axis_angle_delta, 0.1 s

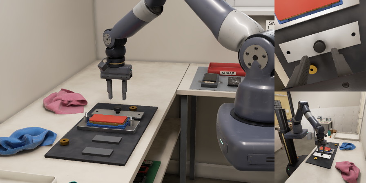R 503 -364 91, 0 0 -100, 98 -18 0, 44. Base. Camera 323 979 557, 7 -95 -32, -100 -7 -2

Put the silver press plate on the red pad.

position: 0.0 0.1 -0.3; rotation: -0.39 -0.13 -0.91 0.2
base: 0.0 0.0 0.0
